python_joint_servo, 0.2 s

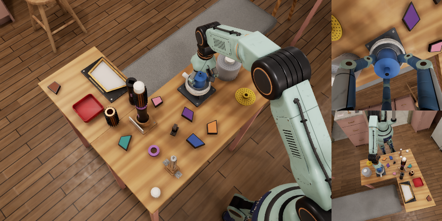R joints 35 46 75 5 53 -52, 488 -350 109, 0 0 -100, 97 25 0, 56, tips 0 -35 146, 31 18 146, -33 18 147. Torso joints 290. Base. Camera 299 296 1084, 21 -40 -89, -87 -50 2
arm.servo_j([0.609, 0.806, 1.312, 0.086, 0.923, -0.906])
arm.gripper.move(0.056)
arm.move_thumb(0.000, -0.035, 0.146)
arm.move_index(0.031, 0.018, 0.146)
arm.move_middle(-0.033, 0.018, 0.147)
torso.move(0.290)
base.move(0.000, 0.000, 0.000)

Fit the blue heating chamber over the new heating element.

arm.servo_j([0.610, 0.788, 1.310, 0.085, 0.943, -0.909])
arm.gripper.move(0.073)
arm.move_thumb(0.000, -0.045, 0.146)
arm.move_index(0.038, 0.022, 0.147)
arm.move_middle(-0.040, 0.023, 0.147)
